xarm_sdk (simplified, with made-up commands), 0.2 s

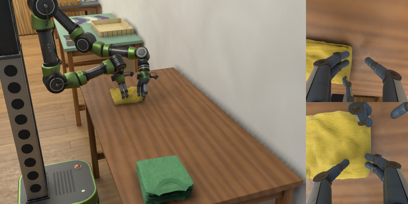R 457 -93 48, 16 0 -99, -1 -100 -1, 36, tips 0 -27 146, 12 26 146, -12 26 146. L 552 -151 49, -15 0 -99, 0 -100 0, 36, tips 0 27 145, 12 -26 147, -12 -26 147. Base. Camera 62 -1904 876, 27 86 -43, 95 -31 -3
right.set_servo_cartesian([456.9, -92.9, 48.0, -179.7, -9.3, -0.4])
right.set_gripper_position(244)
right.move_thumb(0.0, -27.0, 146.0)
right.move_index(11.5, 26.4, 146.4)
right.move_middle(-11.5, 26.2, 146.4)
left.set_servo_cartesian([552.0, -150.9, 48.9, -179.8, 8.6, -0.1])
left.set_gripper_position(244)
left.move_thumb(0.0, 27.5, 145.5)
left.move_index(11.5, -25.8, 146.9)
left.move_middle(-11.5, -25.9, 146.6)
base.move(0.0, 0.0, 0.0)

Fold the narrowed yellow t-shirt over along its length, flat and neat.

right.set_servo_cartesian([461.7, -93.9, 24.8, -179.8, -10.0, -0.3])
right.set_gripper_position(246)
right.move_thumb(0.0, -27.8, 145.5)
right.move_index(11.5, 26.6, 146.4)
right.move_middle(-11.5, 26.6, 146.3)
left.set_servo_cartesian([556.2, -150.4, 25.9, -179.9, 8.1, -0.1])
left.set_gripper_position(248)
left.move_thumb(0.0, 28.3, 145.7)
left.move_index(11.5, -26.0, 146.9)
left.move_middle(-11.5, -26.0, 146.6)
base.move(0.0, 0.1, 0.0)
